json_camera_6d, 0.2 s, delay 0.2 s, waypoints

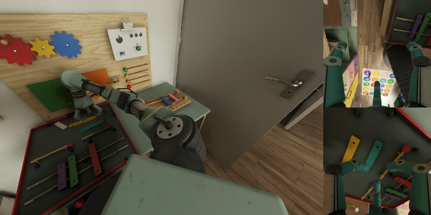R -431 53 656, -4 78 62, 59 52 -62, 48, tips 0 -32 133, 28 16 132, -28 16 133. L -564 258 161, 0 75 66, 27 -64 72, 142, tips 0 82 147, 71 -41 147, -71 -41 147. Base. Head -75 41. Camera 577, 0 -75 -66
{"right": {"position": [-0.431, 0.053, 0.656], "rotation": [0.804, -0.348, 0.482, 0.593, 0.519, -0.616], "gripper": 0.048, "thumb": [0.000, -0.032, 0.133], "index": [0.028, 0.016, 0.132], "middle": [-0.028, 0.016, 0.133]}, "left": {"position": [-0.564, 0.258, 0.161], "rotation": [-0.964, -0.179, 0.197, 0.266, -0.637, 0.723], "gripper": 0.142, "thumb": [0.000, 0.082, 0.147], "index": [0.071, -0.041, 0.147], "middle": [-0.071, -0.041, 0.147]}, "base": [0.000, 0.000, 0.000], "head": [-1.301, 0.723]}

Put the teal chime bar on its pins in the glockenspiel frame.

{"right": {"position": [-0.456, 0.084, 0.669], "rotation": [0.773, -0.417, 0.478, 0.634, 0.514, -0.577], "gripper": 0.048, "thumb": [0.000, -0.032, 0.132], "index": [0.028, 0.016, 0.132], "middle": [-0.028, 0.016, 0.133]}, "left": {"position": [-0.564, 0.258, 0.161], "rotation": [-0.964, -0.180, 0.196, 0.266, -0.638, 0.723], "gripper": 0.142, "thumb": [0.000, 0.082, 0.147], "index": [0.071, -0.041, 0.147], "middle": [-0.071, -0.041, 0.147]}, "base": [0.000, 0.000, 0.000], "head": [-1.299, 0.724]}
